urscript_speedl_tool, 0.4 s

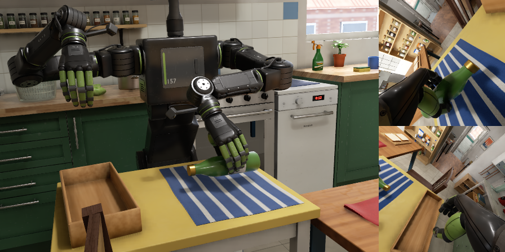R -262 135 878, 0 100 1, 30 1 -95, 40, tips 15 19 124, 21 74 126, 4 75 125, -12 75 122, -28 77 109. L 88 337 909, 25 97 7, -29 1 96, 48, tips 16 -14 125, 22 -77 125, 4 -77 125, -12 -77 121, -28 -74 109. Base. Camera 395, -1 24 97, 100 5 0

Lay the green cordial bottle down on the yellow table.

speedl(in_tool([0.000, 0.000, 0.000, 0.00, 0.00, 0.00]), a=5) # right
rq_move(148) # right
set_thumb([0.000, 0.000, 0.000]) # right
set_index([0.000, 0.000, 0.000]) # right
set_middle([0.000, 0.000, 0.000]) # right
set_ring([0.000, 0.000, 0.000]) # right
set_little([0.000, 0.000, 0.000]) # right
speedl(in_tool([0.005, 0.001, 0.007, 0.00, 0.00, 0.00]), a=5) # left
rq_move(168) # left
set_thumb([0.000, 0.000, 0.000]) # left
set_index([0.000, 0.000, 0.000]) # left
set_middle([0.000, 0.000, 0.000]) # left
set_ring([0.000, 0.000, 0.000]) # left
set_little([0.000, 0.000, 0.000]) # left
set_base([0.000, 0.000, 0.000])
